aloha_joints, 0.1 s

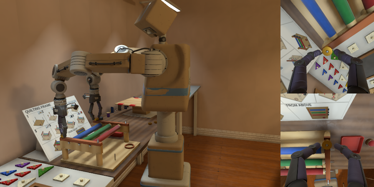R joints 101 -8 -127 63 -59 26 -93, 453 -80 155, 0 0 -100, -21 -98 0, 37, tips 0 -27 145, 0 27 146. L joints 94 10 -113 53 -74 16 91, 498 217 154, 0 0 -100, -72 69 0, 36, tips 0 27 146, 0 -26 146. Torso joints 584. Base. Camera -154 1195 548, 24 -95 -18, -97 -24 -3
[1.642, 0.172, -1.976, 0.920, -1.289, 0.282, 1.583, 0.28, 0.000, 0.027, 0.146, 0.000, -0.026, 0.146, 1.765, -0.139, -2.215, 1.097, -1.036, 0.455, -1.624, 0.29, 0.000, -0.027, 0.145, 0.000, 0.027, 0.146, 0.584, 0.000, 0.000, 0.000]

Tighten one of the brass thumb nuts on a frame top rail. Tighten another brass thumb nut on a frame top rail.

[1.650, 0.186, -1.979, 0.955, -1.277, 0.276, 2.135, 0.28, 0.000, 0.027, 0.146, 0.000, -0.026, 0.146, 1.779, -0.135, -2.230, 1.119, -1.008, 0.463, -2.135, 0.30, 0.000, -0.028, 0.146, 0.000, 0.027, 0.146, 0.583, 0.000, 0.000, 0.000]
